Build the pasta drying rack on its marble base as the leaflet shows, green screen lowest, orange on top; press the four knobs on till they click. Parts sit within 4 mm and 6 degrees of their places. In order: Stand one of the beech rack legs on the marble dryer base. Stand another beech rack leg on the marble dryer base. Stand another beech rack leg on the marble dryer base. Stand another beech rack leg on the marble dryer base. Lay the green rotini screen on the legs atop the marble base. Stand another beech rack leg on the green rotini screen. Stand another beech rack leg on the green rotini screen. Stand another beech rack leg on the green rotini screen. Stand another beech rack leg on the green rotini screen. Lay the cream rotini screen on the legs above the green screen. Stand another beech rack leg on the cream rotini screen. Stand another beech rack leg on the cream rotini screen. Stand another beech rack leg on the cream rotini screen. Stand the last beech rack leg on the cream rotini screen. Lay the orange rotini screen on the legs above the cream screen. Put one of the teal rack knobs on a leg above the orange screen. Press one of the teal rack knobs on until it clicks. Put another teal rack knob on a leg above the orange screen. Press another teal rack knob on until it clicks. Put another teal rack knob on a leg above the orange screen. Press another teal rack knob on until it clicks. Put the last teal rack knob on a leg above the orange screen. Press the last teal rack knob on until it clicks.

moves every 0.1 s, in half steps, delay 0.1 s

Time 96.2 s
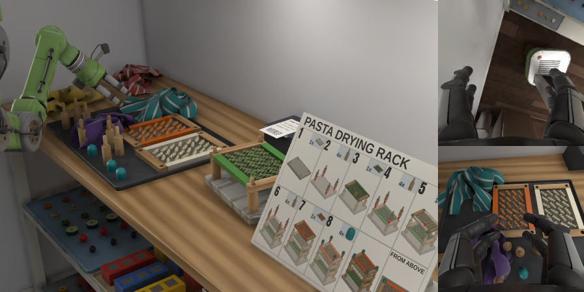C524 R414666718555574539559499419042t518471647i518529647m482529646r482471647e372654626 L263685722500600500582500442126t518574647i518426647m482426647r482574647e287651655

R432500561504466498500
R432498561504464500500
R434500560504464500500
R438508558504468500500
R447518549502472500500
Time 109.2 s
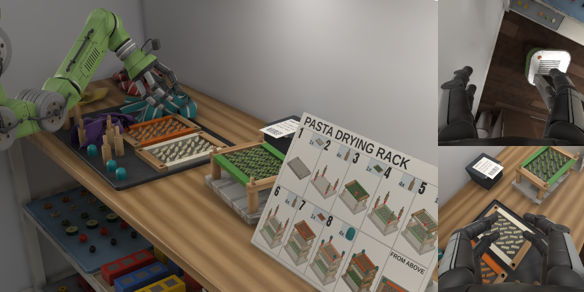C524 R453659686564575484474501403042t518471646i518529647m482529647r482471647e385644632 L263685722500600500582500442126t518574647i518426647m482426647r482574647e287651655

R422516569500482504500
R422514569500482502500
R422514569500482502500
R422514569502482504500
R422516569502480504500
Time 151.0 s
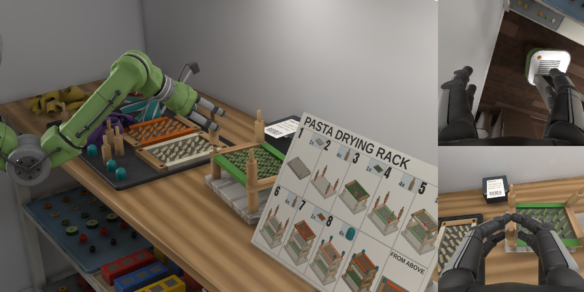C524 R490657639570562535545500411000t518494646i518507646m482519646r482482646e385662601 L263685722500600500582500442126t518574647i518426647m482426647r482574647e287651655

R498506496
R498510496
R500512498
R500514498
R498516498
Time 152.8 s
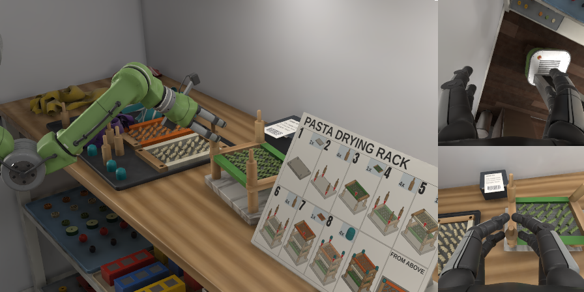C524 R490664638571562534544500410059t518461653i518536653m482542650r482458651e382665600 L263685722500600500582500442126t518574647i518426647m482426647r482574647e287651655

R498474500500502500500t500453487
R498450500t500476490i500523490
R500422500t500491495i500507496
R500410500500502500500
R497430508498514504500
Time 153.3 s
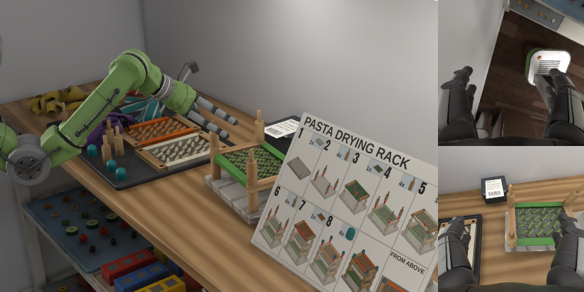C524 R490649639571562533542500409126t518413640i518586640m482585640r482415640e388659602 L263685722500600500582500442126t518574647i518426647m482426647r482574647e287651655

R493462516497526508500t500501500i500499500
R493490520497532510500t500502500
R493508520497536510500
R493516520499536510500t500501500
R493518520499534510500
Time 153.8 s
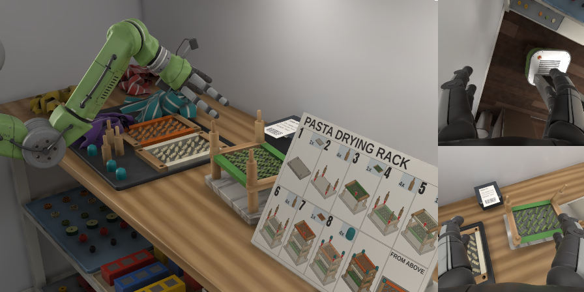C524 R488647643572569510514500401126t518415640i518585640m482585640r482415640e392654609 L263685722500600500582500442126t518574647i518426647m482426647r482574647e287651655

R493518518499534510500
R493518518501534510500
R491516519501534512500
R491516519501534512500
R493516518503534510500
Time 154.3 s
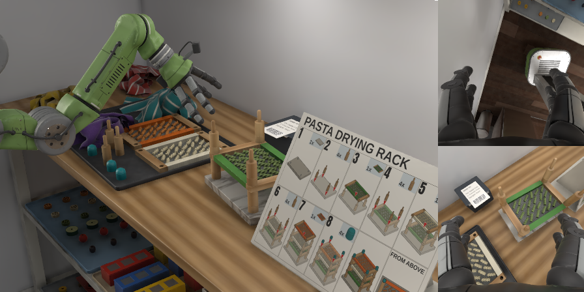C524 R487651648565575490484500401126t518415640i518585640m482585640r482415640e396649618 L263685722500600500582500442126t518574647i518426647m482426647r482574647e287651655

R493518518503536510500
R491518517503536510500
R491518517505534510500
R493518516505534510500
R493518516507536510500
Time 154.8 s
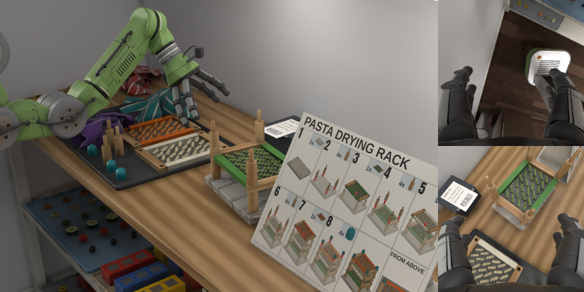C524 R484658653549582471449500414126t518415640i518585640m482585640r482415640e402642626 L263685722500600500582500442126t518574647i518426647m482426647r482574647e287651655

R491516517507536510500
R491518517507534508500
R491518517508534507500
R491518517508534507500e521468519 Le500502500
R491516517508536507500
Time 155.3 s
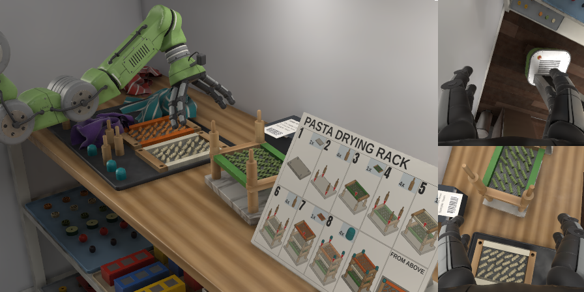C524 R482663658531587462423500436126t518415640i518585640m482585640r482415640e408635633 L263685722500600500582500442126t518574647i518426647m482426647r482574647e287651655

R489518515510536505500
R489518515510534505500
R489518517510534505500
R489518517510534505500
R489518515512534503500
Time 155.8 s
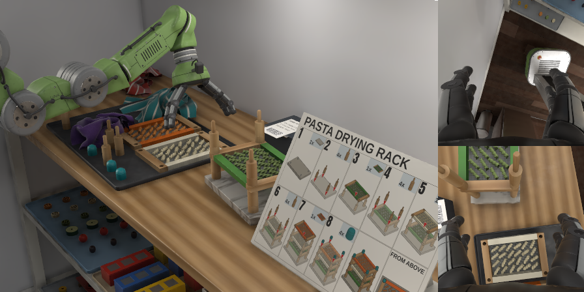C524 R478669663513592462406500465126t518415640i518585640m482585640r482415640e414630637 L263685722500600500582500442126t518574647i518426647m482426647r482574647e287651655

R489516515512536501500
R487516517510536501500
R487518517512534501500
R487518517512534501500
R487518517512536501500
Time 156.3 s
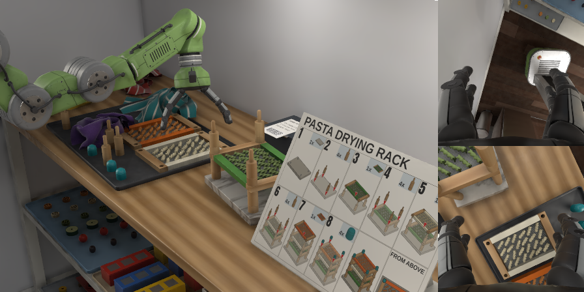C524 R475674668501595470400500499126t518415640i518585640m482585640r482415640e417629638 L263685722500600500582500442126t518574647i518426647m482426647r482574647e287651655

R487518517512536499500
R487518517512534497500
R485518517512534497500
R485520519510536497500
R485518519510536497500
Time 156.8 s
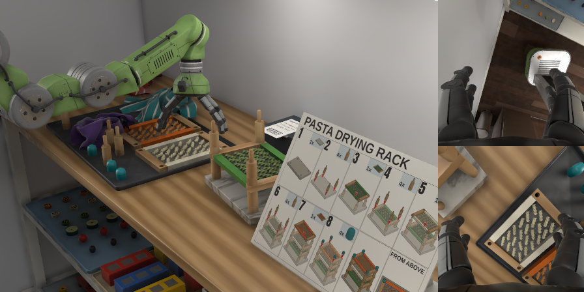C524 R472680674494598480405501532126t518415640i518585640m482585640r482415640e417634637 L263685722500600500582500442126t518574647i518426647m482426647r482574647e287651655

R485518521512534495500
R485518519512534495500
R485518519510536495500
R485516519508532495500
R491510513506520496500
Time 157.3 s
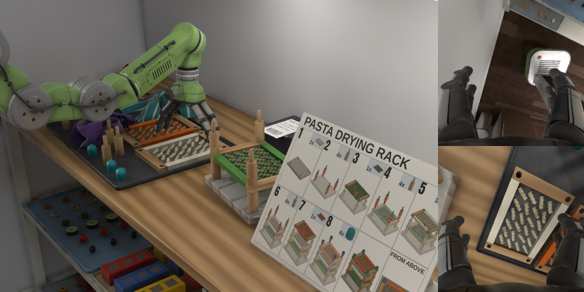C524 R468685680494599491421500561126t518415640i518585640m482585640r482415640e415643637 L263685722500600500582500442126t518574647i518426647m482426647r482574647e287651655

hold
hold
hold
hold
R492506507504514498500
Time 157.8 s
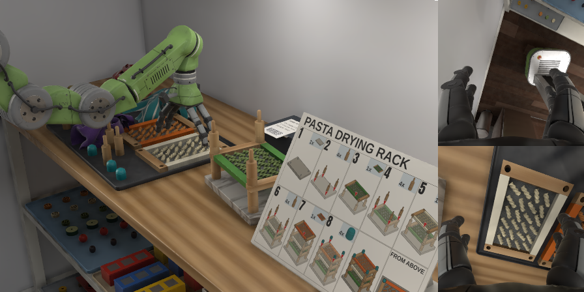C524 R468686681494600493423500564126t518415640i518585640m482585640r482415640e415644637 L263685722500600500582500442126t518574647i518426647m482426647r482574647e287651655

R487516517508530493500e488522501
R485518521508534493500e484520499
R487516521506532494500e486518499
R489514515504524494500
R493506508504516496500
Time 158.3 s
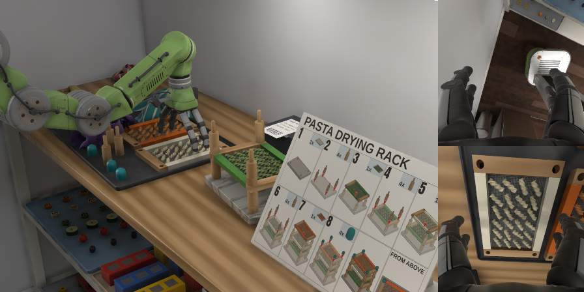C524 R465690686499600499443500582126t518415640i518585640m482585640r482415640e412650637 L263685722500600500582500442126t518574647i518426647m482426647r482574647e287651655

R496502504504508498500
hold
hold
hold
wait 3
R500508498
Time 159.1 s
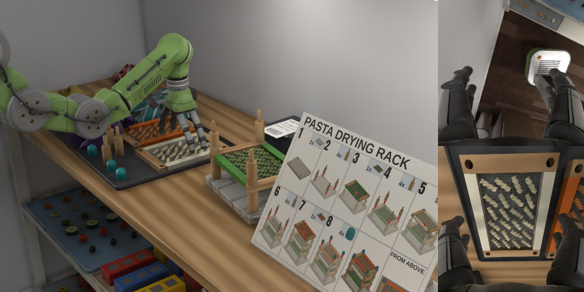C524 R465691687500600500446500584126t518415640i518585640m482585640r482415640e411651636 L263685722500600500582500442126t518574647i518426647m482426647r482574647e287651655

R500520498
R500524498
R502524500
R500524498
R498520498
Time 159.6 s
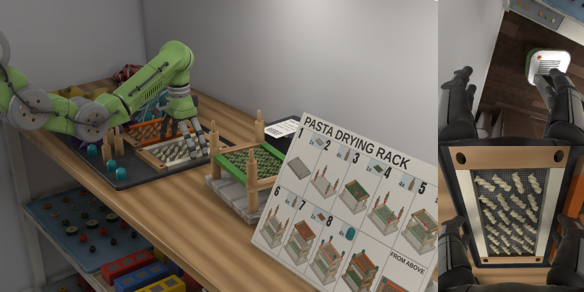C524 R465698687500600500446500584126t518415640i518585640m482585640r482415640e411654636 L263685722500600500582500442126t518574647i518426647m482426647r482574647e287651655

R498514498
R500508498
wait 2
R498498498
hold
Rt500503502i500496503m500498502r500503502
Rt500505503i500493504m500492505r500505503
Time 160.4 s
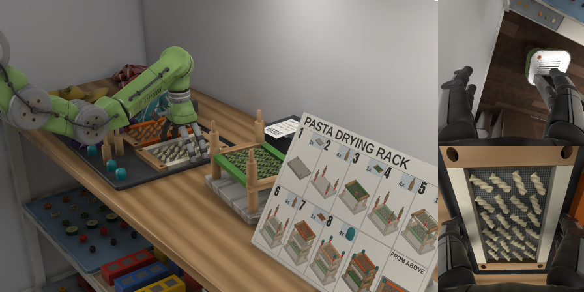C524 R465699687500600500446500584126t518416640i518585641m482585640r482416640e410655635 L263685722500600500582500442126t518574647i518426647m482426647r482574647e287651655

Ri500493504m500495503r500505503
Rt500500499i500495502m500498501r500502501
Rt500511504i500479507m500482506r500519507
Rt500523508i500460510m500463510r500538510
Rt500533509i500447509m500450509r500552509
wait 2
R500478498
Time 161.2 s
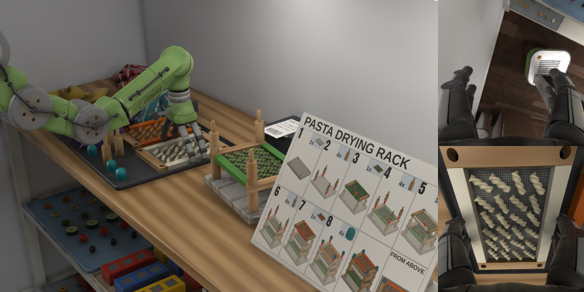C524 R465699687500600500446500584126t518420642i518580643m482580642r482419642e410654636 L263685722500600500582500442126t518574647i518426647m482426647r482574647e287651655

R500456498
R500438498
R498432498
R498428498
R498428500
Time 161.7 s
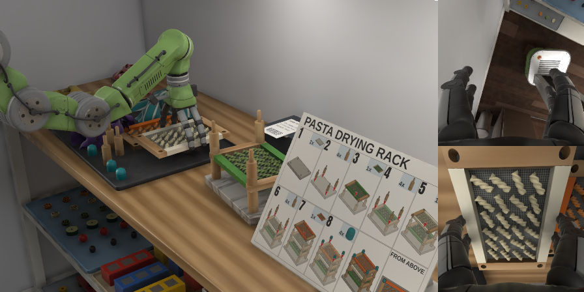C524 R465684687500600501446499584126t518420642i518580643m482580642r482419642e412648637 L263685722500600500582500442126t518574647i518426647m482426647r482574647e287651655

R498430500
R500430500
R500430498
R498430496
R500428494498498500500
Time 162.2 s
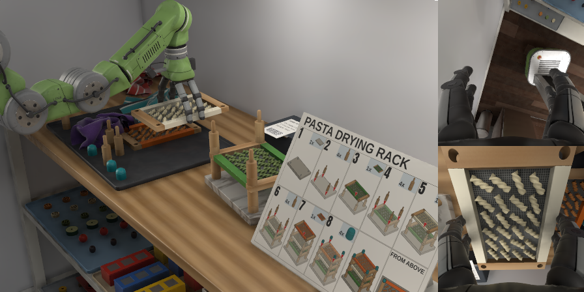C524 R465666687500600501446500584126t518420642i518580643m482580642r482419642e412631638 L263685722500600500582500442126t518574647i518426647m482426647r482574647e287651655

R505428490498494500500
R514440475500484500500
R526454460500474500500
R533476450500468500500
R537490446500464500500e510466471 Le500502502
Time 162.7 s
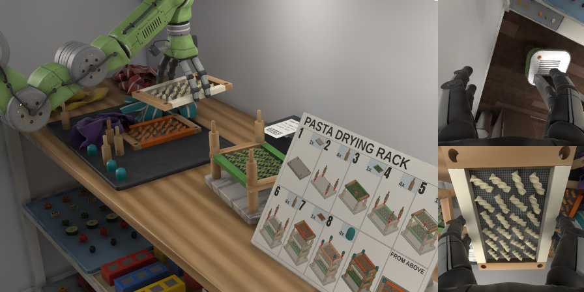C524 R470652679500600500432500573126t518420642i518580643m482580642r482419642e414617634 L263685722500600500582500442126t518574647i518426647m482426647r482574647e287651655

R537498446500464500500
R537498448500464500500
R537502448500464500500
R539498447500464498500e521502481
R537498446500464498500e523508480
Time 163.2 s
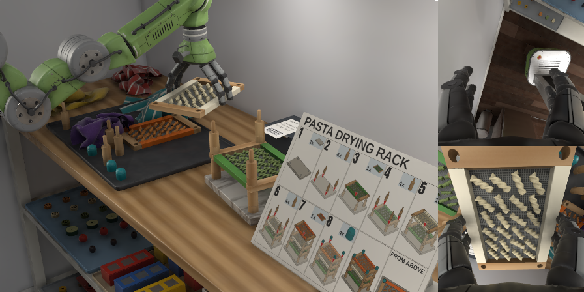C524 R482653664500600500409500541126t518420642i518580643m482580642r482419642e418613627 L263685722500600500582500442126t518574647i518426647m482426647r482574647e287651655

R537498448500464500500
R539498447500464500500
R537498448500464498500e523498482
R537498450500464498500e523500482
R537496450500464498500e525498482
